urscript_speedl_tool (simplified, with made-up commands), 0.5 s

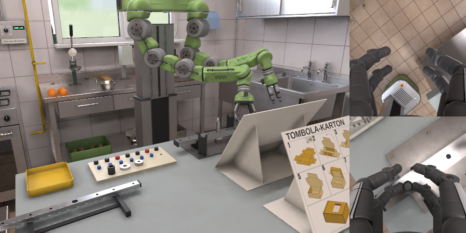R 337 465 1339, -5 87 -50, -100 0 9, 18, tips 18 -17 146, 18 17 146, -18 13 145, -18 -15 145. L 572 415 1593, 33 94 -6, -18 0 -98, 57, tips 18 37 146, 18 -36 147, -18 -36 147, -18 37 147. Base. Camera 554, 0 31 95, 100 1 0

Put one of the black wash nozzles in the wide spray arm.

right: speedl(in_tool([-0.007, 0.001, 0.016, 0.00, 0.00, 0.00]), a=5)
right: rq_move(221)
right: set_thumb([0.000, 0.000, 0.000])
right: set_index([0.000, 0.000, 0.000])
right: set_middle([0.000, 0.000, 0.000])
right: set_ring([0.000, 0.000, 0.000])
left: speedl(in_tool([0.000, 0.000, -0.001, 0.00, 0.00, 0.00]), a=5)
left: rq_move(138)
left: set_thumb([0.000, 0.000, 0.000])
left: set_index([0.000, 0.000, 0.000])
left: set_middle([0.000, 0.000, 0.000])
left: set_ring([0.000, 0.000, 0.000])
set_base([0.000, 0.000, 0.000])
